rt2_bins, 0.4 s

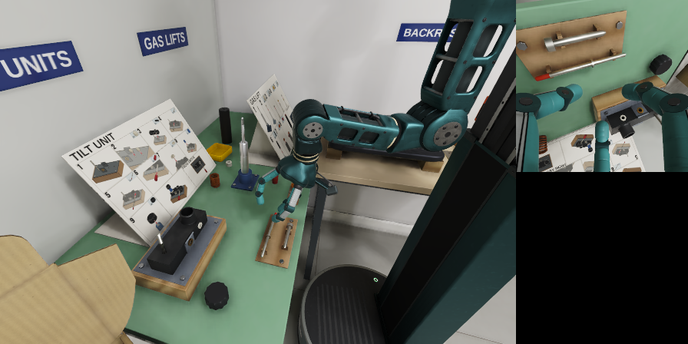R 392 73 111, 46 27 -85, 57 65 51, 54, tips 0 -35 152, 31 18 153, -31 18 152. Base. Camera 355 516 529, 14 -81 -57, -99 -16 -1

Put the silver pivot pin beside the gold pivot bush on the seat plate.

0 114 125 110 142 156 29 161 128 128 128 128 128 128 128 128 128 128 128 128
